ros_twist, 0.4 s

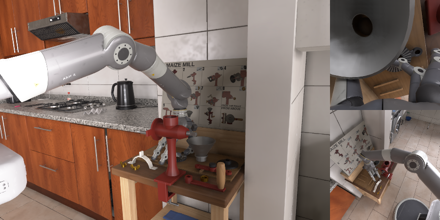R 768 -39 14, -3 -5 -100, -95 32 1, 16, tips 0 -22 158, 30 119 162, 0 17 160, -30 122 159. Base. Camera 10 -628 389, 73 66 -18, 66 -75 -4

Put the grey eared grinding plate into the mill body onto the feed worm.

twist: {linear: {x: -0.002, y: 0.001, z: 0.023}, angular: {x: 0.00, y: 0.00, z: 0.00}}
gripper: {position: 0.001}
thumb: {thumb_x: 0.000, thumb_y: 0.005, thumb_z: -0.001}
index: {index_x: 0.000, index_y: -0.013, index_z: 0.010}
middle: {middle_x: 0.000, middle_y: -0.009, middle_z: -0.004}
ring: {ring_x: 0.000, ring_y: -0.011, ring_z: 0.009}
cmd_vel: {linear: {x: 0.000, y: 0.000}, angular: {z: 0.000}}
